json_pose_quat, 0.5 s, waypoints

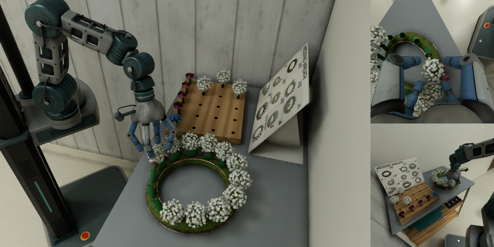R 237 -466 119, -6 -33 -94, 58 76 -30, 75, tips 0 -47 157, 47 0 157, 0 47 157, -46 0 157. Base. Camera -19 -1117 796, 38 66 -65, 86 -51 -2
{"arm": {"position": [0.237, -0.466, 0.119], "rotation": [0.020, 0.306, 0.937, -0.167], "gripper": 0.075, "thumb": [0.000, -0.047, 0.157], "index": [0.047, 0.000, 0.157], "middle": [0.000, 0.047, 0.157], "ring": [-0.046, 0.000, 0.157]}, "base": [0.000, 0.000, 0.000]}

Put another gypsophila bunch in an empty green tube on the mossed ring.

{"arm": {"position": [0.311, -0.410, 0.151], "rotation": [0.024, 0.261, 0.962, -0.077], "index": [0.047, 0.000, 0.158], "middle": [0.000, 0.047, 0.158], "ring": [-0.047, 0.000, 0.157]}}
